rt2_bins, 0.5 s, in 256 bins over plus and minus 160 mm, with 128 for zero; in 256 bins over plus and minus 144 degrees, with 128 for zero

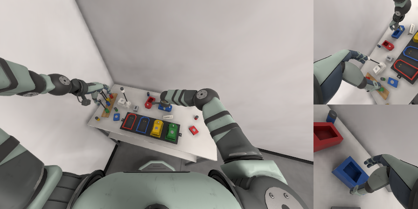R 595 -73 851, 0 0 -100, 95 -31 -1, 71, tips 12 -2 104, 20 81 105, 5 81 105, -8 34 56. L 452 272 1132, 0 0 -100, -90 43 0, 68, tips 12 1 104, 20 -79 105, 6 -79 105, -8 -34 55. Base. Head 0 56. Camera 126 1 1556, 56 0 -83, 0 -100 0

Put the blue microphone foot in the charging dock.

0 128 128 112 128 128 128 35 128 130 128 128 127 129 128 126 128 128 128 128 128 128 128 128 128 128 42 128 128 128 128 128 128 128 128 128 128 128 128 128 128 128 128 128
